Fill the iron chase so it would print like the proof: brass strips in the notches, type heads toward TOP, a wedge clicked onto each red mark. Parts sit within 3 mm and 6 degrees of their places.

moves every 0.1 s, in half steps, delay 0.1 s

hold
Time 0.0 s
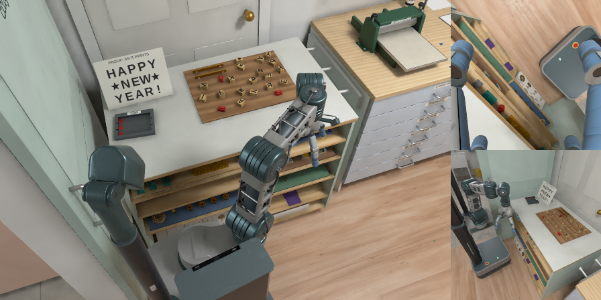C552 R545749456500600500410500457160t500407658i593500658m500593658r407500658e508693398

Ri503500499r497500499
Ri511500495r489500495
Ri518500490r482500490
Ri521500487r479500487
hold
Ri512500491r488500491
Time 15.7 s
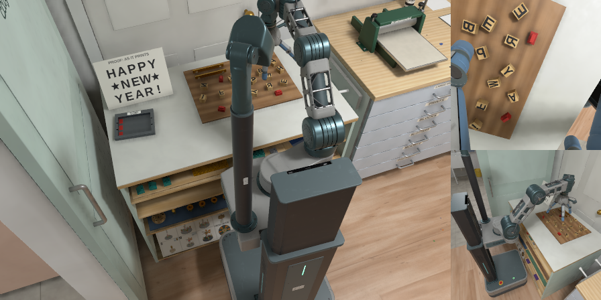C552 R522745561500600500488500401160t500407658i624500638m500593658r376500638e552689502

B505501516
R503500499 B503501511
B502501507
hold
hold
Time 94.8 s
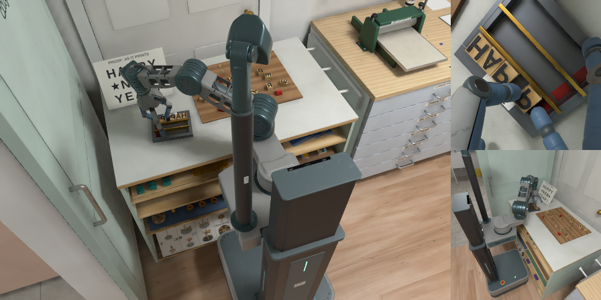C552 R413791532528596504405528484025t500478657i598500656m500523657r402500656e453709498

R529500504i515500491r485500491
R519500503t500498501i514500491m500501501r486500491
Ri511500492r487500491
R503500499i508500494r490500493
R500496500i506500496
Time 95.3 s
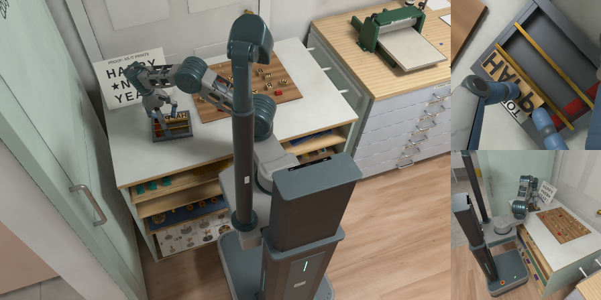C552 R418791533530595505406531484031t500476658i617500644m500525658r382500644e456707498

R494486499i504500497
R497478501501506503500m500499499
R518476509503514508500i501500499r499500499
R552472522505528516500i502500498r498500498
R585468532506542523500e646468536
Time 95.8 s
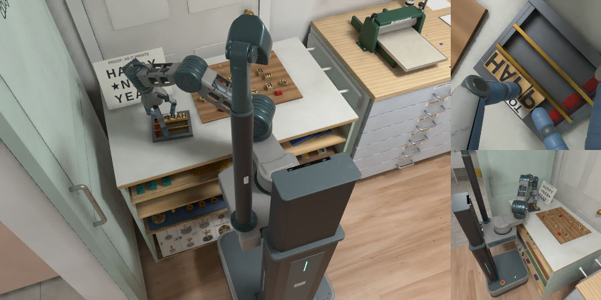C552 R420786534527596505404527491030t500476658i622500640m500524657r378500640e465704500

R604466537506554528500e671460530
R621476541503566529500i501500499r499500499
R629486545501572530500r499500499
R635494548499574524500
R636498546498576517500
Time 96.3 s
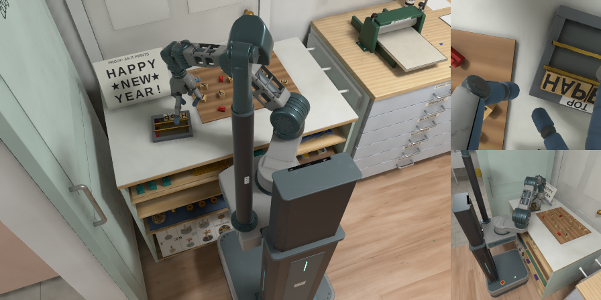C552 R449781545505600502411504545030t500476658i624500639m500524657r376500639e506694505

R633500547498576508500
R633498547498574504500
R632500549499574502500e578490501
R630500548500574500500e572496500
R629502547500572500500e565500504
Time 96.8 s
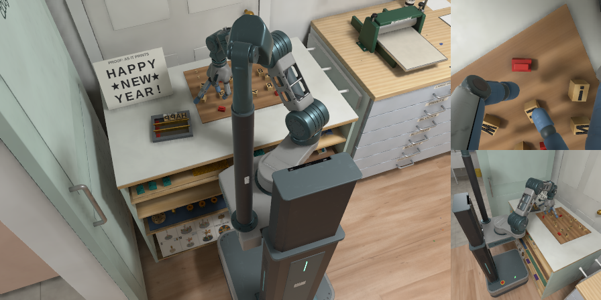C552 R484781557499600500460500592030t500476658i624500639m500524657r376500638e529689505

R621506544500568500500
R606514538498558499500
R583518531499546497500
R554518521501530498500
R530514511500518500500
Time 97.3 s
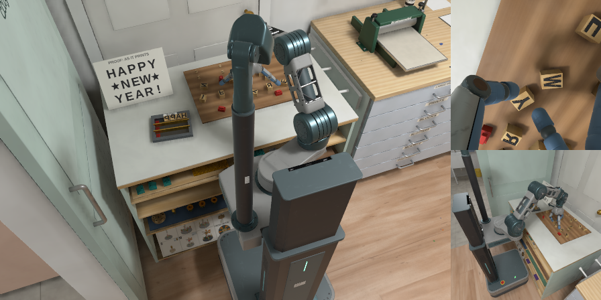C552 R511784567500600500512500599030t500476658i624500639m500524657r376500638e540690508

R513508505500508500500
hold
hold
hold
R496510500500504500500
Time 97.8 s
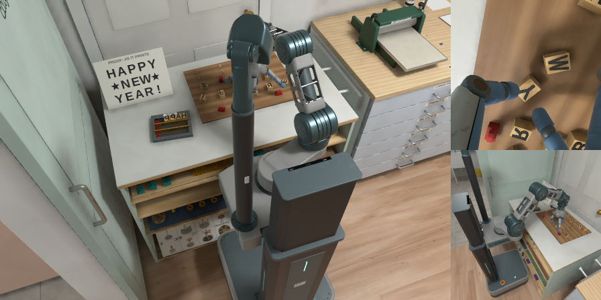C552 R514785568500600500518500598030t500476658i624500639m500524657r376500638e541690508

R492522498500510500500
R492530498
R494530499500504500500
R498522499
R500512500
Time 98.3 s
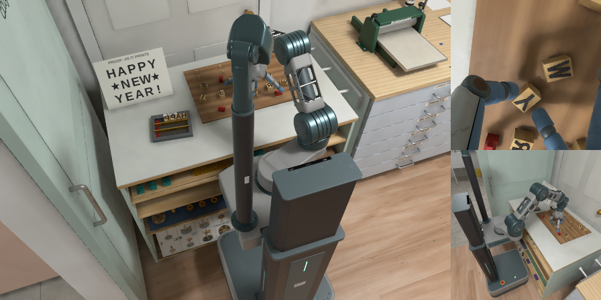C552 R512791568500600499523501597030t500476658i624500639m500524657r376500638e539693510

R502504501
hold
R500500500
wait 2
Rt500506499m500496500
hold
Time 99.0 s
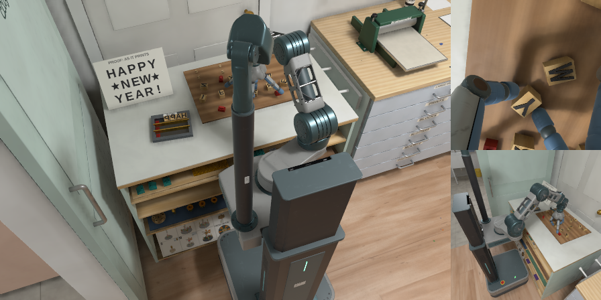C552 R513792568500600500523500597030t500476658i624500639m500524657r376500638e539693510

Rt500505500m500496500
Rt500504500m500496500
Rt500502499m500495498
Rt500508495i497500502m500487493r503500503
Rt500513492i494500505m500479488r506500506
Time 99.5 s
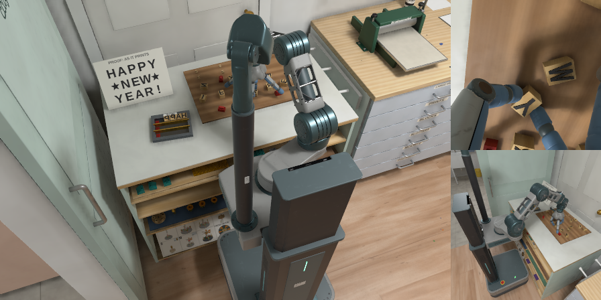C552 R513792568500600500523500597020t500481657i623500639m500520657r377500639e539693510

Ri493500506m500479488r507500506
R500498500t500513494i493500505r508500506
R500492500i493500505r507500506
R500478500i493500505r507500505
R500458500i493500505r507500505
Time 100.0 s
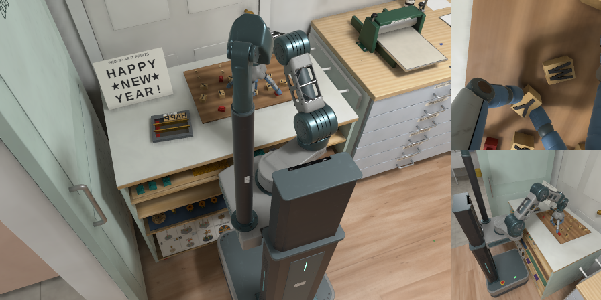C552 R513790568500600500523500597018t500482656i613500647m500519657r387500648e540692510

R491454495500496500500i493500505
R475468492500488500500i493500504r505500503
R448480483500472500500i493500504
R416482471500456500500e464498491
R394484462501444498500i494500503r503500502e452504489
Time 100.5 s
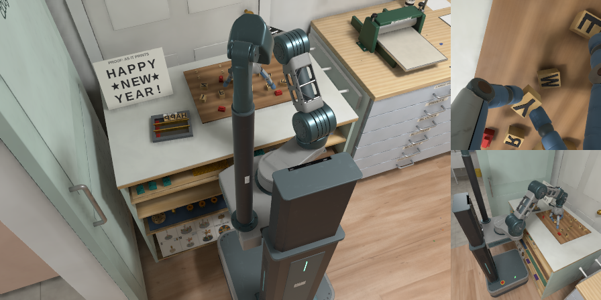C552 R502782564500600500504500600018t500482656i603500653m500519657r394500652e536689507

R380490457501436498500
R376496457500434500500
R374500456499434502500i498500501r500500499
R376500457499434502500
R376500457500434500500r500500499
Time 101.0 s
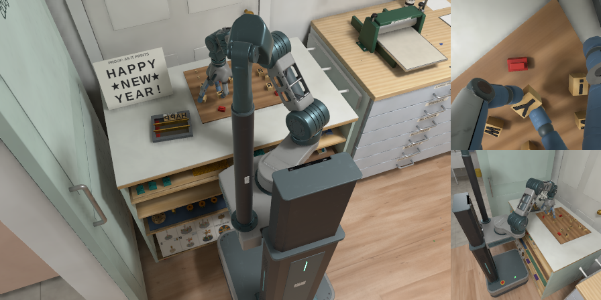C552 R470780553500600500447500585018t500482656i598500656m500519657r396500653e519691506

R377500456500434500500i499500500r505500502e422524503
R377500456500434500500r506500503
R377500456500434500500
R376500457500434500500
R376502457501434503500
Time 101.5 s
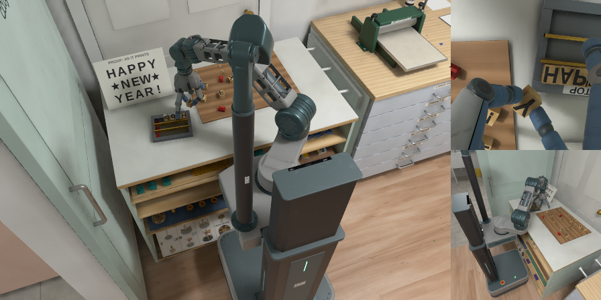C552 R437780541501600500408501538018t500482656i597500656m500519657r402500655e497697506

R380504457501436503500
R389510462502442501500e414540492
R406520468500450500500
R431524476500462500500
R456522485501476503500
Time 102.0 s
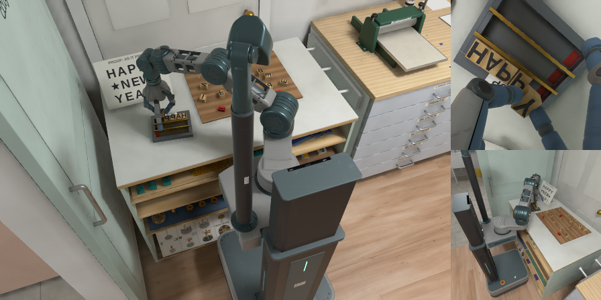C552 R410784532501600500401501489018t500482656i597500656m500519657r402500655e476706505

R476516490501488503500
hold
hold
R502498501500500500500
hold
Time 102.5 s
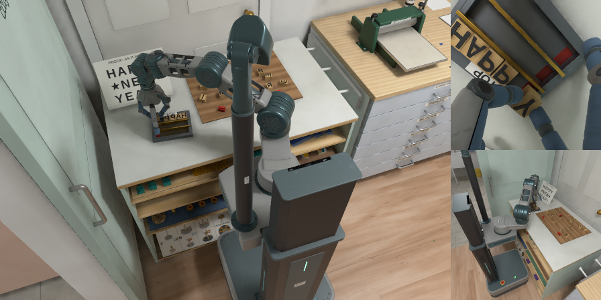C552 R407786531500600500401500484018t500482656i597500656m500519657r402500655e473708505

R500500500
R500502500
R501508503
R500514504500498500500
R500516504
R500514500
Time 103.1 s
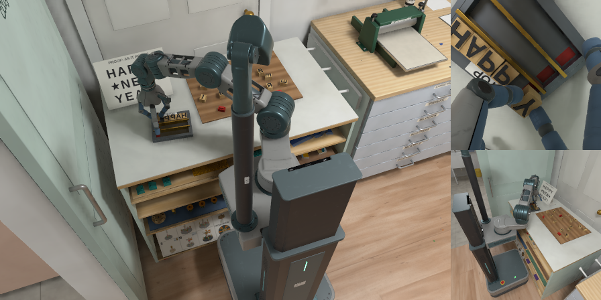C552 R407788532500600500401500483018t500482656i597500656m500519657r402500655e473709505

R499510497
R500508496
R502508496
R501510498
R499510502
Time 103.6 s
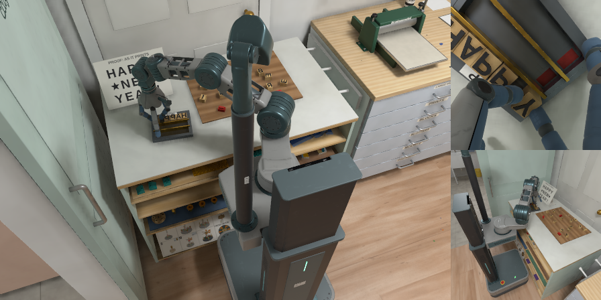C552 R407791531500600500402500483018t500482656i597500656m500519657r402500655e473709505

R499506502
hold
hold
R500500500
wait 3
R497498501502500492500t500506497m500489495
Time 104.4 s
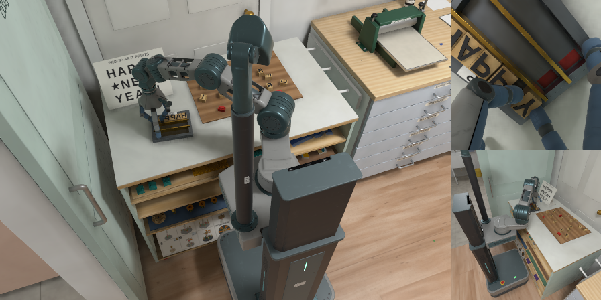C552 R407792531500600500401500483018t500482656i597500656m500519657r402500655e472710505

R496496500504500484500t500501500m500501500
R491494500505500476500t500498500m500502500
R496494500506500471500t500497500m500503500
R505496498505500473500
R519496498504500479500t500498500i502500499r498500499
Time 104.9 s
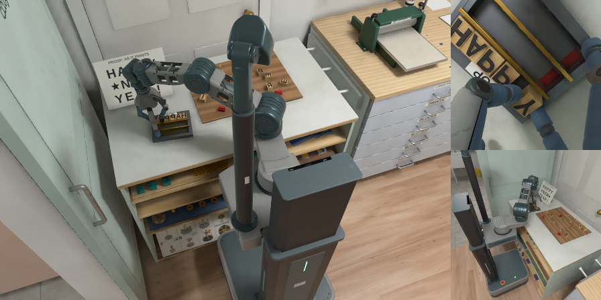C552 R407791532517598502403517483024t500480657i597500656m500523657r402500655e457711500

R529496501505500487500t500498500i512500494r488500494
R529498504t500497500i515500492m500501500r485500491
R520500501t500498501i515500491r485500491
R513502502i514500490r486500490
Ri511500492r490500492
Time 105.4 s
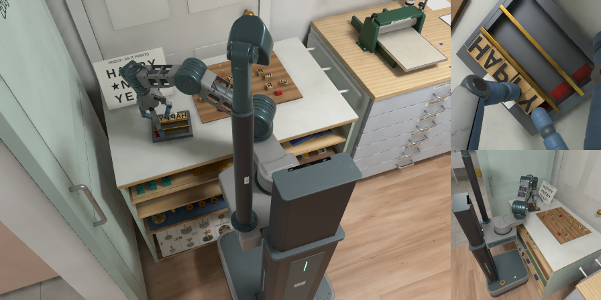C552 R412790532525597505405525483029t500476657i612500647m500524657r386500647e456708499

R500498500
R496490500
R491482500500502500500
R503476508500508504500i501500499r498500498
R524476523502518510500t500499500i502500498r498500498
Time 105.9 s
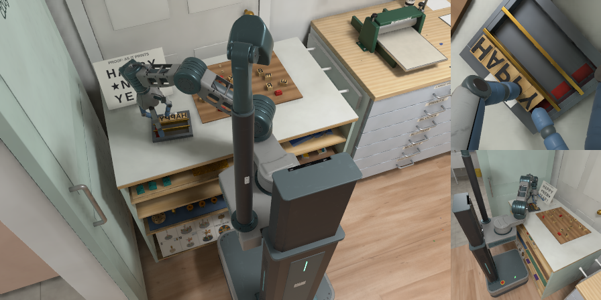C552 R411788532524597504404525484029t500476658i621500641m500524657r379500641e456707498

R556470549504536518500r498500498e596502542
R577466568504552522500i502500498e627514551
R593474578503562524500r499500499
R597486583501566525500r499500499
R598494585501568521500
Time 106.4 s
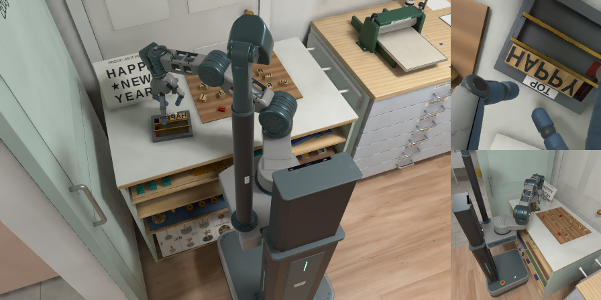C552 R428781547509600502404508526030t500475658i624500639m500524657r377500639e486711510

R600496586499568515500
R595500586498568508500
R597502587498566504500
R595500586499566502500
R596500585500568500500
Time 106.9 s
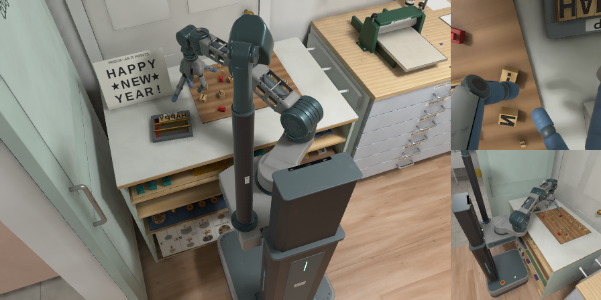C552 R453781570500600500436500577030t500475658i624500638m500524657r376500638e506715520

R596500585500568500500
R594500585500568500500
R594500585500568500500e535512547
R594500584500566500500e533512546
R593502583500566500500e528502546
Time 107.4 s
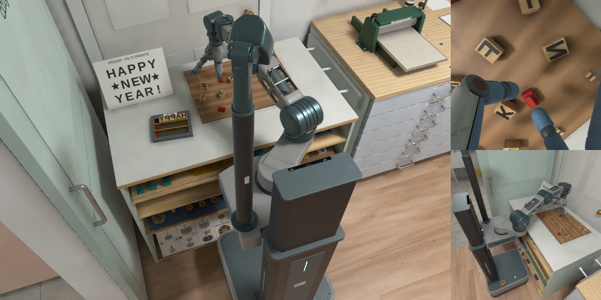C552 R479780593500600500493500600030t500475658i624500638m500524657r376500638e517717532

R590504579501564498500e518512545
R578512571503556499500e513520540
R563520557502544501500
R543520540502530501500
R526514524503518499500
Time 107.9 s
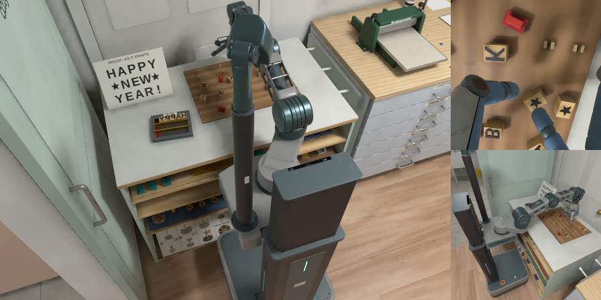C552 R499783611499600499542501591030t500475658i624500638m500524657r376500638e521721542

R512508513503508499500
R504502504
hold
R500500500500500500500
R500500500
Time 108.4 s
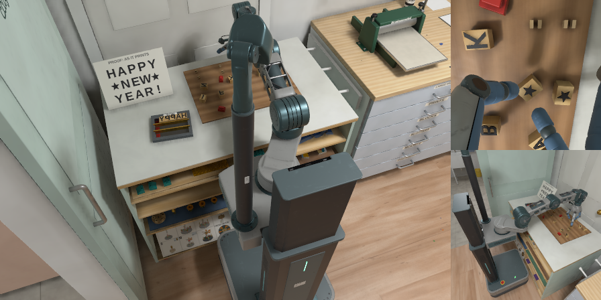C552 R501785613500600501547499588030t500475658i624500638m500524657r376500638e521722543

hold
hold
R494510504500506500500
R490524506498510499500
R490532506498508499500
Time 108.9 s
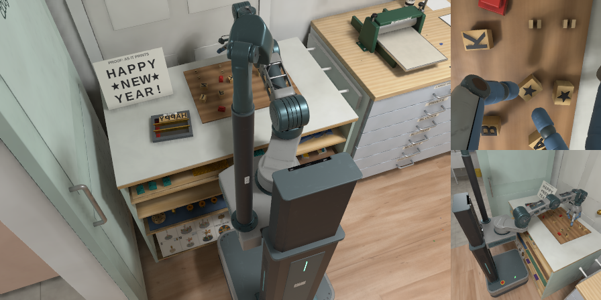C552 R501786613500600500550500587030t500475658i624500638m500524657r376500638e520724544

R494530504
R500522500
R500512500
R500506500
hold
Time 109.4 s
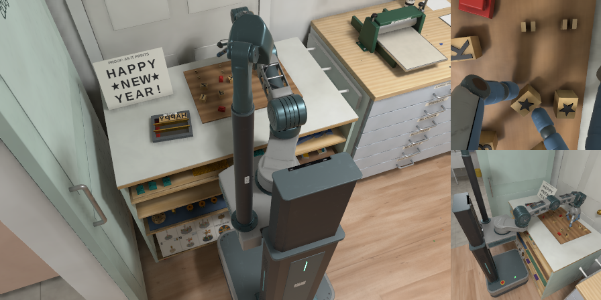C552 R500792614500600500552500586030t500475658i624500638m500524657r376500638e519726545

hold
hold
Rt500505500m500496501
hold
Rt500505500m500496500
Rt500506500m500494500
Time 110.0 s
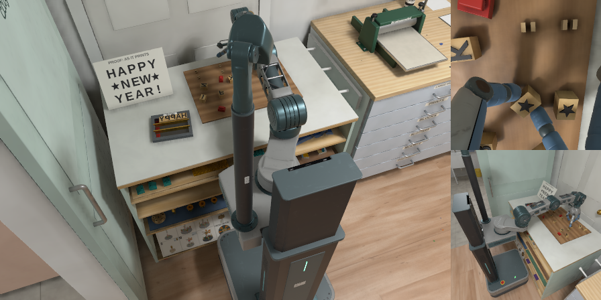C552 R500792614500600500552500586022t500480658i624500638m500521658r376500638e519726544

Rt500501499m500498499
Rt500506497i499500501m500489495r501500501
Rt500511493i495500504m500481489r505500504
Rt500515492i493500506m500477487r507500506
R500496500i493500506r507500506
R500492500i493500505r507500505
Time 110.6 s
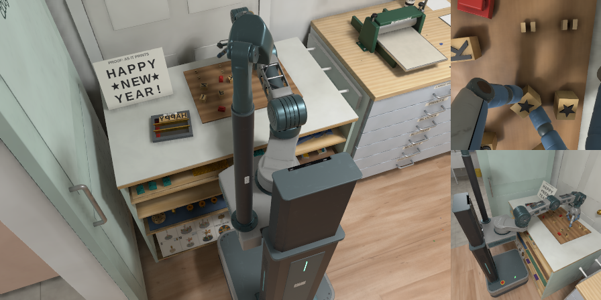C552 R500792614500600500552500586018t500482657i619500643m500519657r381500643e519726544

R500478500i493500505r507500505
R500458500502500501500i493500505r507500505
R495452493504496500500i493500505r507500505e499462488
R487466478503486499500i493500505r507500505e499456479
R466480456500468500500
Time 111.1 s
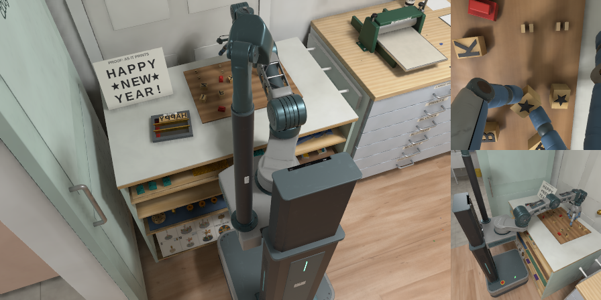C552 R499784613500600502550499587018t500482657i609500650m500519657r391500650e519719542

R448482431498448499500
R431482411498434499500i501500499r499500500
R421488399498426499500
R420496397498424499500i501500499r497500498
R421498395497422501500i498500501r497500498e485474445
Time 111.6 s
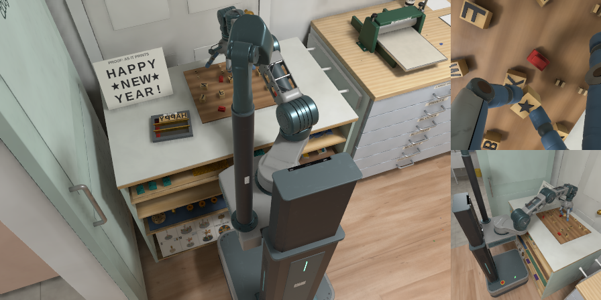C552 R483781592500600501498499600018t500482657i606500652m500519657r393500652e517707527

R419498394497422501500i496500502e481482448
R418500396498422499500
R418500396498424499500i496500502
R418500396498424499500i496500502
R420500397497422501500
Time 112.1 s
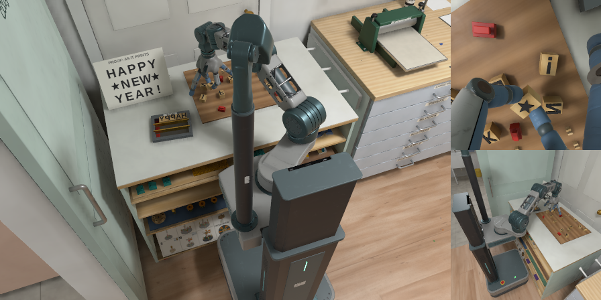C552 R462781564500600501433500574018t500482657i602500654m500519657r391500650e511701513

R418500396497422501500
R420500397500424500500i497500501
R422502398500426500500e461504458
R428510408500432500500
R440520423498442499500
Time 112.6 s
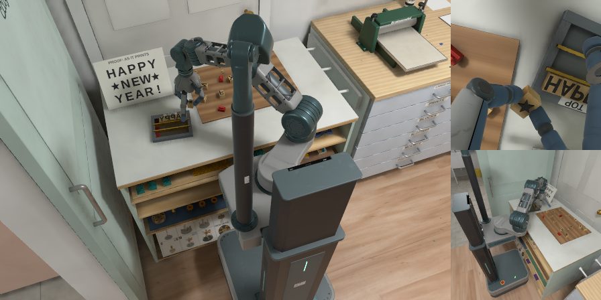C552 R440781537500600500401500513018t500482657i598500656m500519657r391500650e501700502

R456524442498456499500
R470522462499472502500
R485516481499486502500
R496506494
hold
